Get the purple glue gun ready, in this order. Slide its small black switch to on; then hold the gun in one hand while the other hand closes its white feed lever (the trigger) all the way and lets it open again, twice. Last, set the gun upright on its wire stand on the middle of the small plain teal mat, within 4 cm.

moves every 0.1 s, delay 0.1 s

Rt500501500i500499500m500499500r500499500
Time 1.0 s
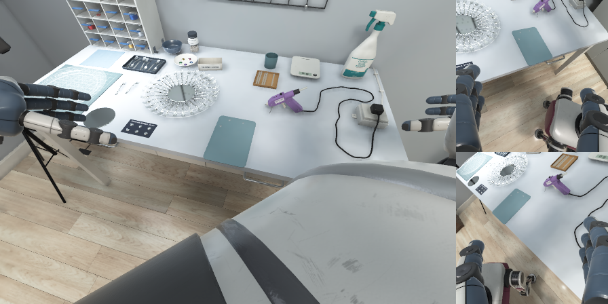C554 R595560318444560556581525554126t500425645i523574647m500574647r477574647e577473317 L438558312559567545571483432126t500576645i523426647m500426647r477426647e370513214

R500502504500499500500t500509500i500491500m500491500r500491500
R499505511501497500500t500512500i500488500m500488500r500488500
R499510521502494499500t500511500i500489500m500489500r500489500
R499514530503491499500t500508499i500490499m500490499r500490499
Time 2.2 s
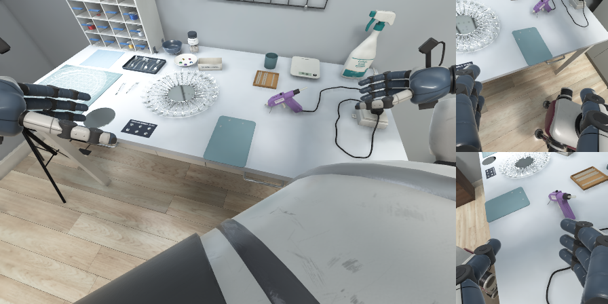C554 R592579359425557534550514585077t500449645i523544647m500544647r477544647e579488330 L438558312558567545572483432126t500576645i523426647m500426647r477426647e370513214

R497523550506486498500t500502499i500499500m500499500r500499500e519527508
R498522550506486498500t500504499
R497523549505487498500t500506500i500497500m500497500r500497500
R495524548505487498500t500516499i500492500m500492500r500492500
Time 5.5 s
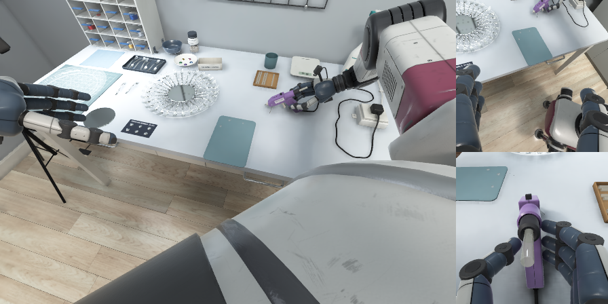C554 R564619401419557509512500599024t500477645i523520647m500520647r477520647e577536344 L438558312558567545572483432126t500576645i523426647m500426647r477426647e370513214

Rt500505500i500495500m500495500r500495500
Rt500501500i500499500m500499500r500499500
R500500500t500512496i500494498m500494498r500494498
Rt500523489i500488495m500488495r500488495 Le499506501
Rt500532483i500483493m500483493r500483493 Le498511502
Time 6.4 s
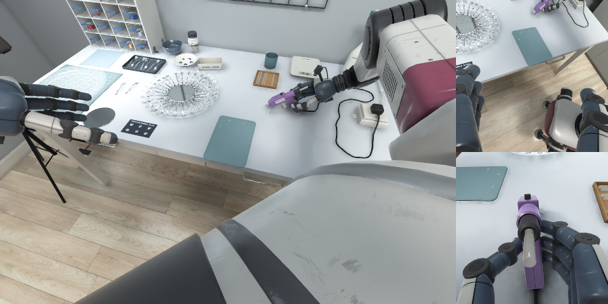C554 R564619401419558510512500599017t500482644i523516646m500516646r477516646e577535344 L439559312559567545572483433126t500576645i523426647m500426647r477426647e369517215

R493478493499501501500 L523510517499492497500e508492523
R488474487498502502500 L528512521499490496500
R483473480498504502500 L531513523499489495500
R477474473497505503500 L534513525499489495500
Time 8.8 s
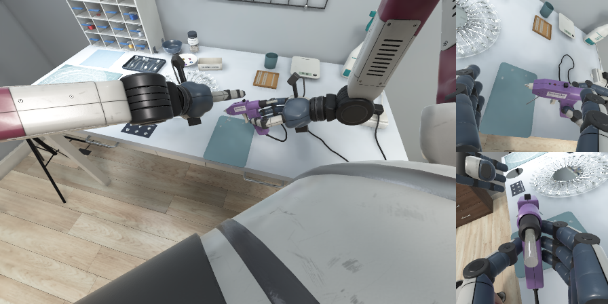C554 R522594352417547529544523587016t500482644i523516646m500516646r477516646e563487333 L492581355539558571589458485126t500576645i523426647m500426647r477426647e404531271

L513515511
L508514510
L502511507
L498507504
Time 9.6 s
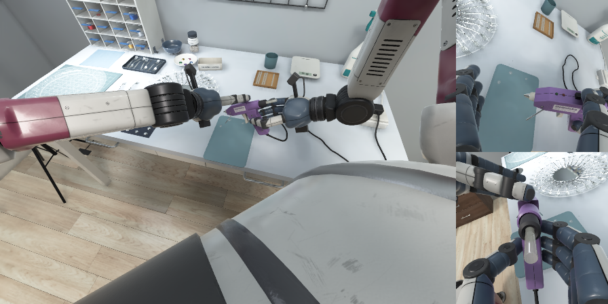C554 R522594352417547529544523587016t500482644i523516647m500516647r477516646e563487333 L495590361539558571589458485126t500577644i523426647m500426647r477426647e409537274

Lt500498501
Lt500498501
L500498498t500497501
L499496495e495502497
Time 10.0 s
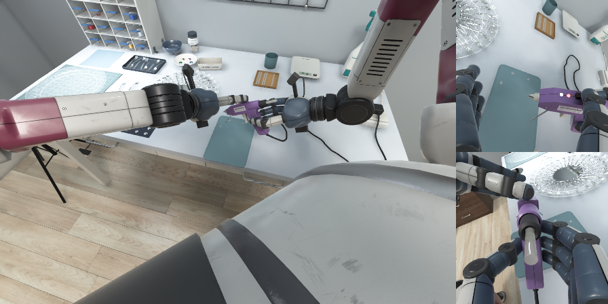C554 R522594352417547529544523587016t500482644i523516647m500516647r477516646e563487333 L494590361539558571589458485126t500577644i523426647m500426647r477426647e409537274

L495495489
L491498483
Rt500529485i500482492 L490510481t500501500
L490523483
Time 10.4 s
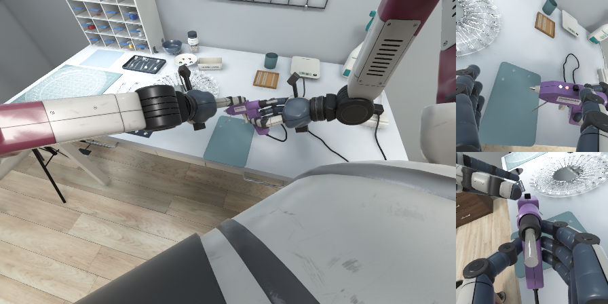C554 R522594352417547529544523587016t500482644i523516647m500516647r477516646e563487332 L492589357539558571589458485126t500574645i523426647m500426647r477426647e405537272

L492531489
L496533496
L502528505
L507520512
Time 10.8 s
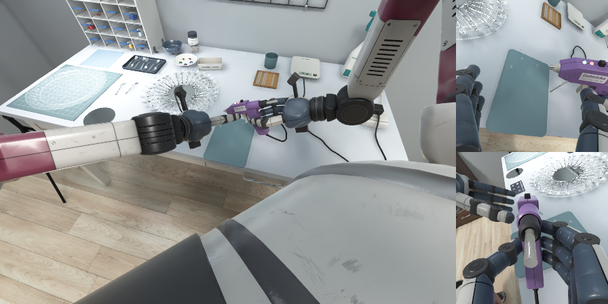C554 R522594352417547529544523587016t500482644i523516646m500516646r477516646e563487333 L489600352539558571589458485126t500576645i523426647m500426647r477426647e402546268

L508513514
L506508511
L503503506
hold
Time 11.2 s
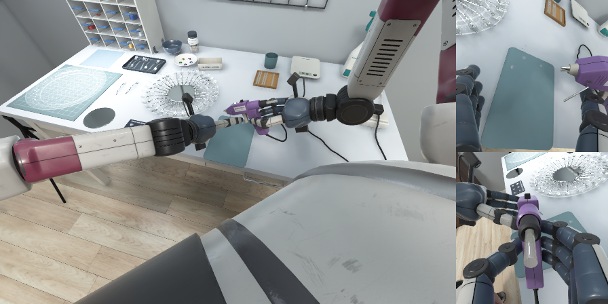C554 R522594352417547530544523587016t500482644i523516646m500516646r477516646e563487332 L492607357539558571589458485126t500576645i523426647m500426647r477426647e407550271

L500500500
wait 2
L502499499
L505497499
L508495498
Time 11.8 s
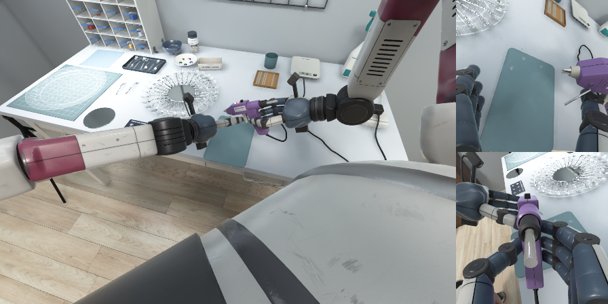C554 R522594352417547529544523587016t500482644i523516646m500516646r477516646e563487333 L492607357539558571589458485126t500576645i523426647m500426647r477426647e407550271

L510494497
L512493496
L512492496
R499500500 L511493497t500505498
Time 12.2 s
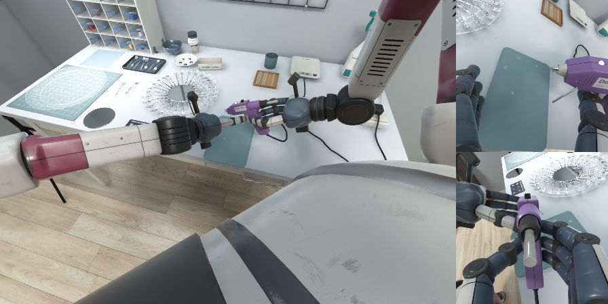C554 R522594352417547530544523587016t500482644i523516646m500516646r477516646e563487332 L495605356539558571589458486126t500572647i523426647m500426647r477426647e409549272

L510494498t500508496
Lt500510495
Lt500512494
L504498499t500515494
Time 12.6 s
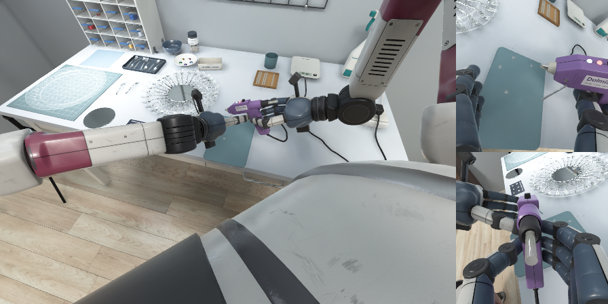C554 R523594352417547530544523587016t500482644i523516646m500516646r477516647e563487332 L498603356539558572590458486123t500567648i523426647m500426647r477426647e410549273

Lt500516493
Lt500517493
L502499499t500518492
Rt500528486i500482493m500482492r500481492 L499501500t500519491
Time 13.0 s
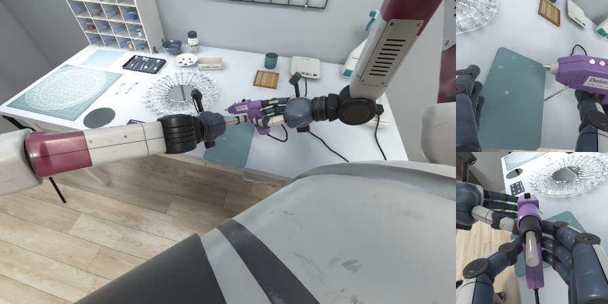C554 R523593352417547530544523587016t500482644i523516646m500516646r477516647e563487332 L498603356538558572590458486126t500570647i523426647m500426647r477426647e410549273

L495504502t500518491
L491507503t500517491
L489508503
L488508502
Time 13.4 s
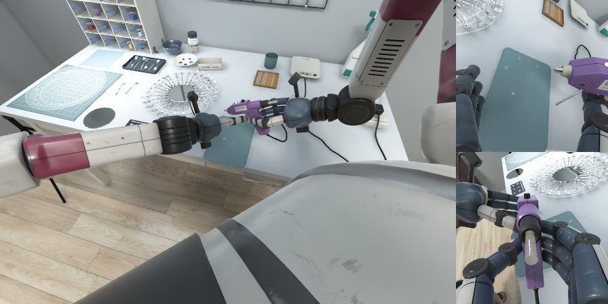C554 R522594352417547529544523587016t500482644i523516646m500516646r477516647e563487332 L493606357538558572590458486126t500580643i523426647m500426647r477426647e408550272

L489507502
L492505502t500505497
L495503501t500501500
Lt500491505
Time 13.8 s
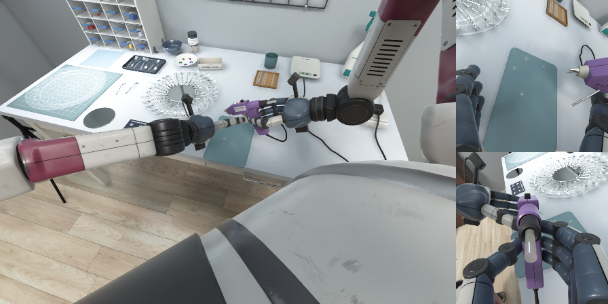C554 R522594352417547529544523587016t500482644i523516646m500516646r477516647e563487333 L490608358539558571589458485126t500588638i523426647m500426647r477426647e407550271

L499501500t500489506
Lt500489505
hold
hold
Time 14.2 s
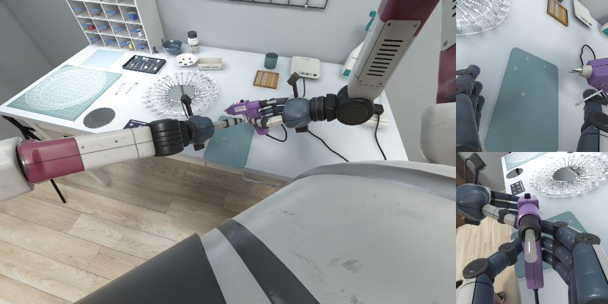C554 R522594352417547529544523587016t500482644i523516646m500516646r477516647e563487333 L490609358539558571589458485126t500577644i523426647m500426647r477426647e406551271

L503498499t500499501
L506496498
L510493497
L513491497e505501503
L515490496
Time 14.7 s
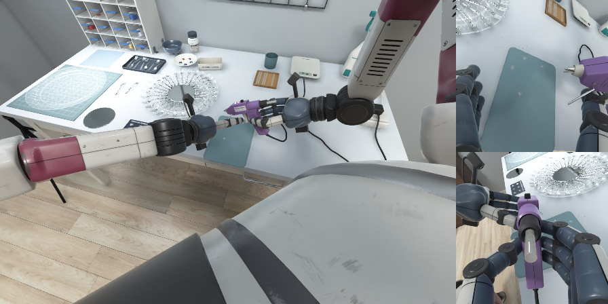C554 R522594352417547529544523587016t500482644i523516646m500516646r477516647e563487333 L492607357539558571589458485126t500576645i523426647m500426647r477426647e407550271

L515490496
L513491496
L511493497t500505497
Lt500508496
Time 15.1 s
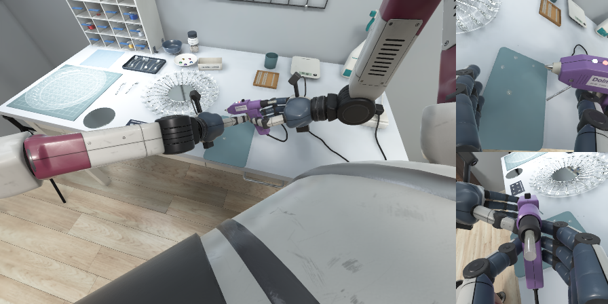C554 R523594352417547530544523587016t500482644i523516646m500516646r477516646e563487332 L497604356539558572590458486125t500569648i523426647m500426647r477426647e409550273

Lt500511495
Lt500514494
Lt500516494
Lt500517493
L502499500t500517492
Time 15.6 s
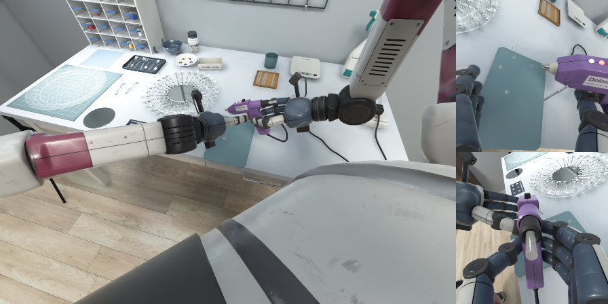C554 R523593352417547530544523587016t500482644i523516646m500516646r477516646e563487332 L498603356538558572590458486125t500569648i523426647m500426647r477426647e410550273

L498502501t500517492
L493505502t500517491
L489507502t500516492
L486508501
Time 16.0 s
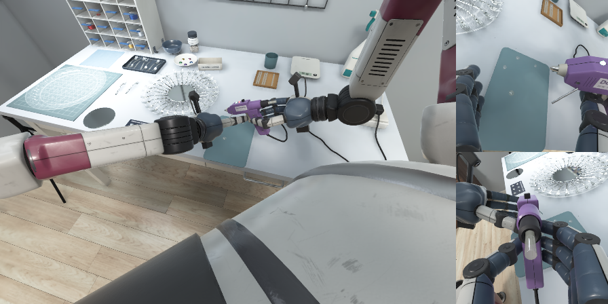C554 R523593352417547530544523587016t500482644i523516646m500516646r477516647e563487332 L495605357538558572590458486126t500576645i523426647m500426647r477426647e409550273

L484506499
L484499492t500506496
L484492484t500502498
L483486478t500492504
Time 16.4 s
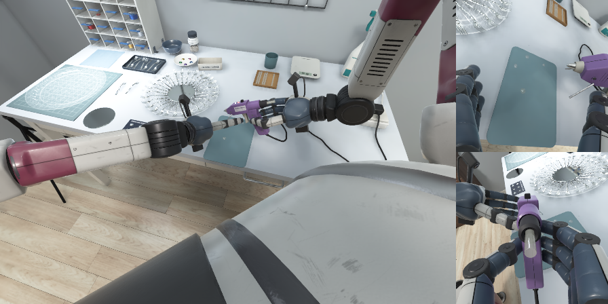C554 R522594352417547529544523587016t500482644i523516646m500516646r477516646e563487332 L489606354539558571589458486126t500586639i523426647m500426647r477426647e405550269

R500501500 L480481475t500490505
R497505502501500498500 L476476473t500491505
R493510504503499496500 L473472472t500494503
R489517507505497494500 L472470472e470477472
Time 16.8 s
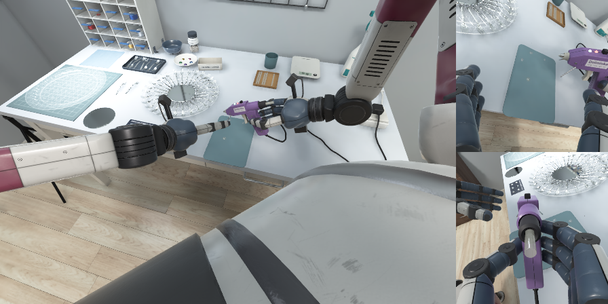C554 R521595353418548530544521587016t500482644i523516646m500516646r477516646e562488333 L480597343539558572589458485126t500578644i523426647m500426647r477426647e393545262

R486524510507496493500 L472472474
R484528511508496492500 L477477479
R484529512508496491500 L484483485
R486526510507496492500 L492491492
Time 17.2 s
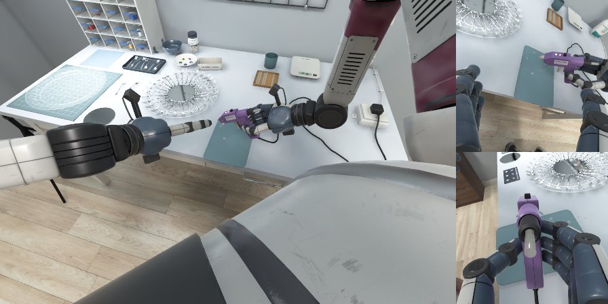C554 R515606357421553530540507591016t500482644i523516646m500516646r477516646e556495337 L469586333539558572589458485126t500576645i523426647m500426647r477426647e382536250

R489523507505497494500
R494518504503499496500
R497513502 L500500500
R499510500501500499500
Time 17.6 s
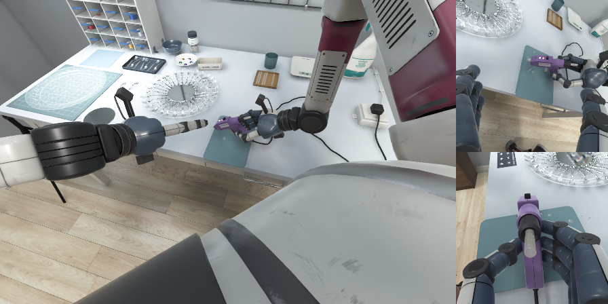C554 R511615359424558531537499593016t500482644i523516646m500516646r477516646e548502340 L468585332539558571589458485126t500576645i523426647m500426647r477426647e381533248

R500508500
R501506500
R501504500
R500502500
